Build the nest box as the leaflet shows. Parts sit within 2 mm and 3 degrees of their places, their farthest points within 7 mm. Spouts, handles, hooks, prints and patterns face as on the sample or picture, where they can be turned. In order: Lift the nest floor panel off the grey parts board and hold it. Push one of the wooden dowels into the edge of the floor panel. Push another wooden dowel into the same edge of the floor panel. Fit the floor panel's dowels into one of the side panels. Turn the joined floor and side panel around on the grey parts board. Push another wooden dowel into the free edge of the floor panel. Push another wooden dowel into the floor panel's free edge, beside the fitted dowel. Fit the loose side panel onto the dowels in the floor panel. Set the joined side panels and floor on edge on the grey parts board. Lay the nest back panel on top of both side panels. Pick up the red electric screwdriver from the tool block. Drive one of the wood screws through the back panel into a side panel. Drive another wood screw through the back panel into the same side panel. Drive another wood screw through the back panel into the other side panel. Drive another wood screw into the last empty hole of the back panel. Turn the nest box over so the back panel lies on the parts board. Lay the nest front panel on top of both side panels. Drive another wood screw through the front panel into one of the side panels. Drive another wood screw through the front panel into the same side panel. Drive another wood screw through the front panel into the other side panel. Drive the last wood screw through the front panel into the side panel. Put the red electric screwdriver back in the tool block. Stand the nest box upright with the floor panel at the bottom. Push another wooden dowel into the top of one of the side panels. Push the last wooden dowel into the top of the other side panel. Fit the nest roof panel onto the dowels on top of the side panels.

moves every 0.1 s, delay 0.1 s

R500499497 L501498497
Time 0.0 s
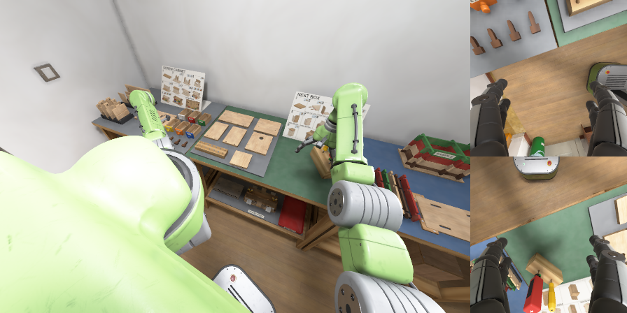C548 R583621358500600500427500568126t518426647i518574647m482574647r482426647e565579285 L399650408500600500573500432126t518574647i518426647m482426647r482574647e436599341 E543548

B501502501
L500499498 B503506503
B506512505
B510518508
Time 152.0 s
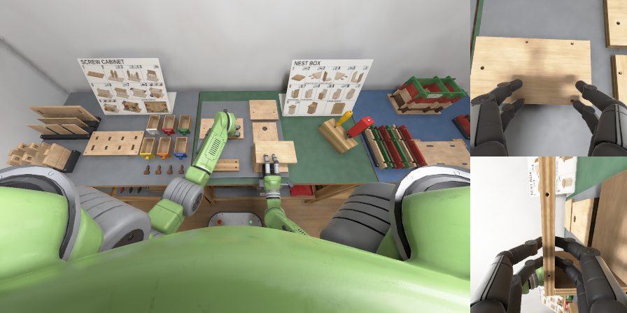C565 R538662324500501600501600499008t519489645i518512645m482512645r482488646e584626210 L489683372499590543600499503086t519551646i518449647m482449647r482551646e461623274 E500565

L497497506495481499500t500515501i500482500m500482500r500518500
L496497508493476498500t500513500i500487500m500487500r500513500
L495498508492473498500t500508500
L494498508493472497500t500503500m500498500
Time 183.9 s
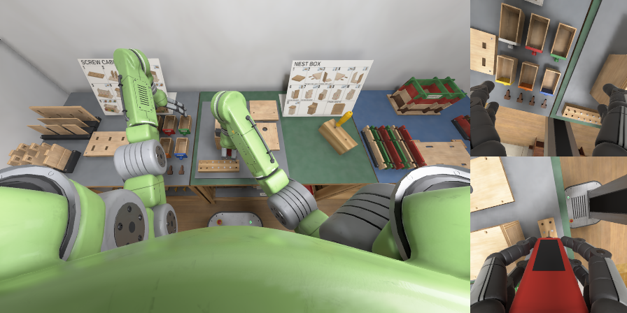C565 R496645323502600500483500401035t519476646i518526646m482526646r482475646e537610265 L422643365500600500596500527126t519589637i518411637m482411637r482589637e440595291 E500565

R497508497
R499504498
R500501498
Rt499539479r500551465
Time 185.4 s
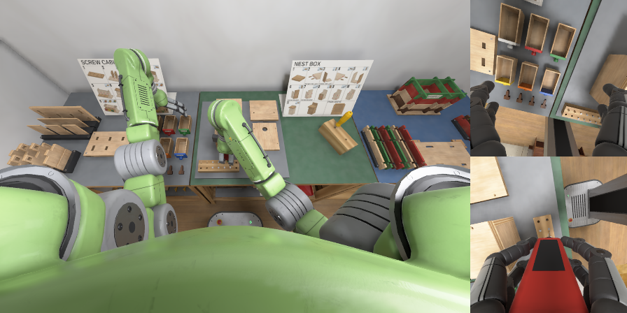C565 R494650322501600500484500401035t518476646i518526646m482526646r482475646e537614264 L422643365500600500596500527126t519589637i518411637m482411637r482589637e440595291 E500565

R501502498
R502505498500501500500
R503507499
R502506499
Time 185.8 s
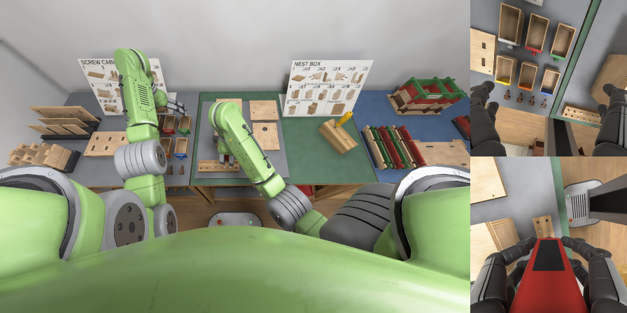C565 R494652322501600500484500401035t518476646i518526646m482526646r482475646e537615264 L422643365500600500596500527126t519589637i518411637m482411637r482589637e440595291 E500565

R501505499
R501505499
R501504499
R501504498
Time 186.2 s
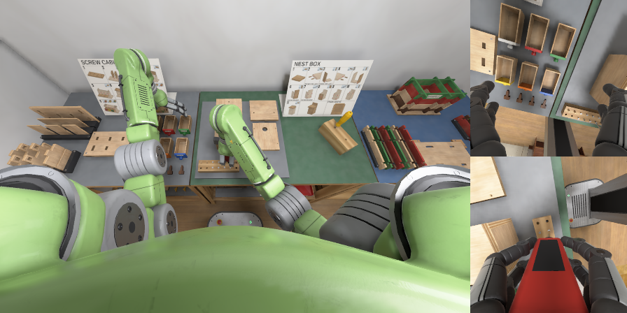C565 R494654322501600500484500401035t518476646i518526646m482526646r482475645e538618264 L422643365500600500596500527126t519589637i518411637m482411637r482589637e440595291 E500565

R501503498500500499500
hold
hold
hold
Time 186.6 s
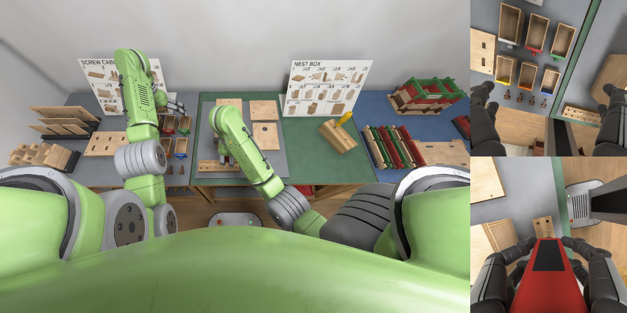C565 R494655322501600500484500401035t518476646i518526646m482526646r482475645e537618264 L422643365500600500596500527126t519589637i518411637m482411637r482589637e440595291 E500565

hold
hold
hold
hold
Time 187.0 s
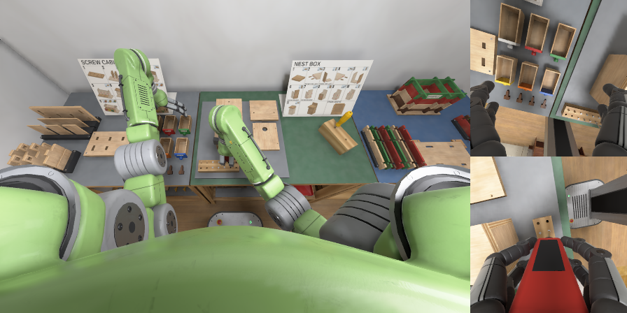C565 R494655322501600500484501401035t518476646i518526646m482526646r482475645e537618264 L422643365500600500596500527126t519589637i518411637m482411637r482589637e440595291 E500565

R501501498
R501499498
R501495499
R501489499
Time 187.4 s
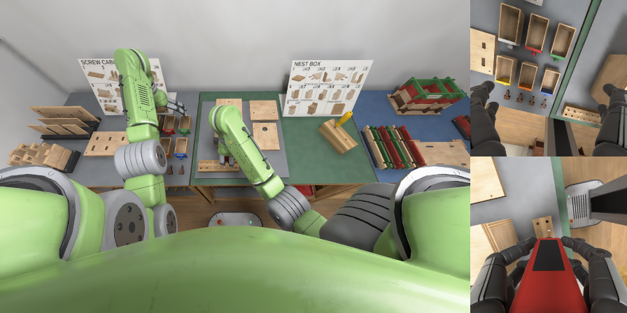C565 R494654322502600500484500401035t518476646i518526646m482526646r482475645e537618264 L422643365500600500596500527126t519589637i518411637m482411637r482589637e440595291 E500565

R500482500
R498478502
R494474507
R489471514
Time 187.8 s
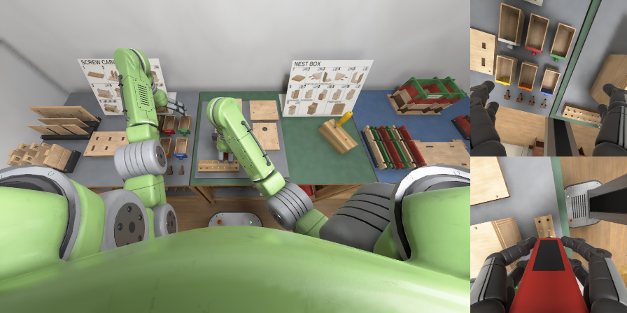C565 R493647323502600500484500401035t518476646i518526646m482526646r482475645e537613265 L422643365500600500596500527126t519589637i518411637m482411637r482589637e440595291 E500565

R484468522
R481467528
R481465530
R483464531
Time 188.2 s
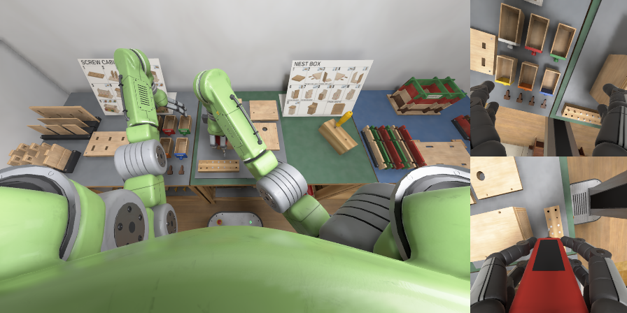C565 R486634333502600499484500401035t518476646i518526646m482526646r482475645e530600274 L422643365500600500596500527126t519589637i518411637m482411637r482589637e440595291 E500565

R486467533
R489472535
R490481536e484481532 Le500501502
R491490535e486487530
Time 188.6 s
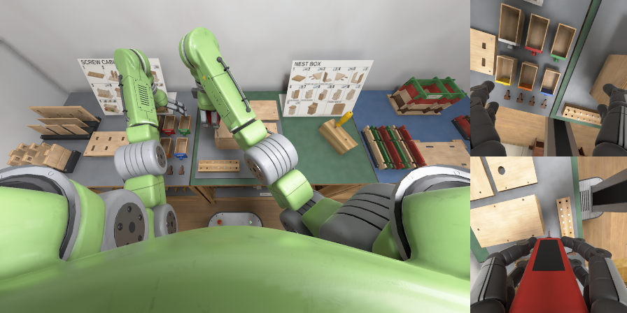C565 R479621348502600499484499401035t518476646i518526646m482526646r482475645e521586288 L422643364500600500596500527126t519589637i518411637m482411637r482589637e441595290 E500565

R493499530e489495525 Le499496502
R495503522
R497503512
R499502505
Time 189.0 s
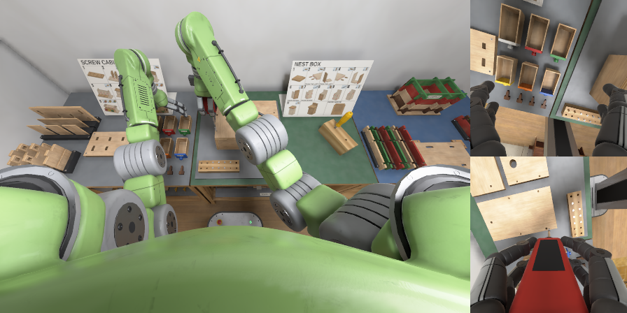C565 R476622360502600499484499401035t518476646i518526646m482526646r482475645e516582298 L422643364500600500596500527126t519589637i518411637m482411637r482589637e441595290 E500565

hold
hold
hold
hold
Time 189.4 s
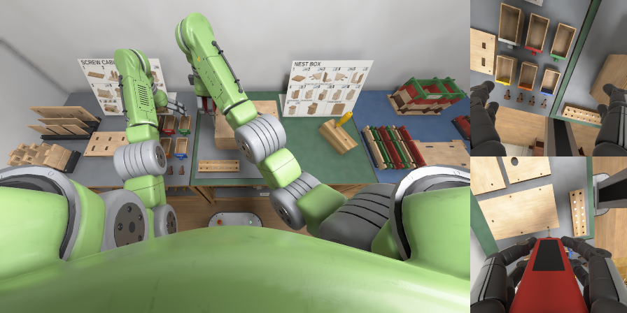C565 R476622361502600500484500401035t518476646i518526646m482526646r482475645e515583300 L422643364500600500596500527126t519589637i518411637m482411637r482589637e441595290 E500565

hold
R502500499
R503502499
R504504499500500501500e502503501
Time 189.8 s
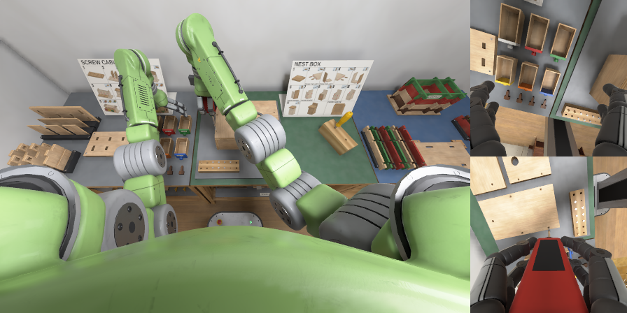C565 R476623361502600500484500401035t518476646i518526646m482526646r482475645e515583299 L422643364500600500596500527126t519589637i518411637m482411637r482589637e441595290 E500565

R504505499e503503501
R503506499e502503500
R502508499e501504500
R501507499
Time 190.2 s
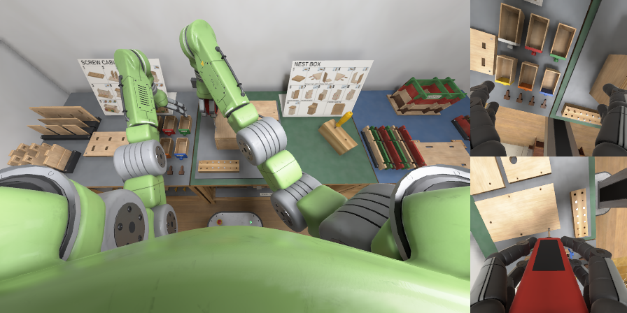C565 R476626362501600500484500401035t518476646i518526646m482526646r482475645e516585299 L422643364500600500596500527126t519589637i518411637m482411637r482589637e441595290 E500565

R501506498
R501504498
R501503498
R502504498
